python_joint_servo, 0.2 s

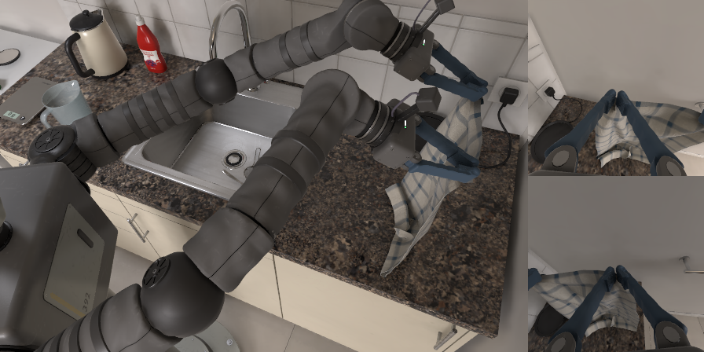R joints 118 -10 -107 45 -141 89 -131, 791 31 1306, 84 -26 -47, -29 -96 -1, 2. L joints 96 24 -57 47 -126 66 158, 875 205 1309, 82 -35 -45, -40 -92 0, 2. Camera 481 -324 1824, -2 60 -80, 99 -8 -8
right.servo_j([2.058, -0.170, -1.860, 0.786, -2.460, 1.549, -2.278])
right.gripper.move(0.002)
left.servo_j([1.676, 0.411, -0.993, 0.820, -2.191, 1.153, 2.752])
left.gripper.move(0.002)

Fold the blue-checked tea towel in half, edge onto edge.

right.servo_j([2.150, -0.204, -1.835, 0.663, -2.427, 1.499, -2.392])
right.gripper.move(0.004)
left.servo_j([1.819, 0.333, -0.956, 0.635, -2.152, 1.158, 2.655])
left.gripper.move(0.004)
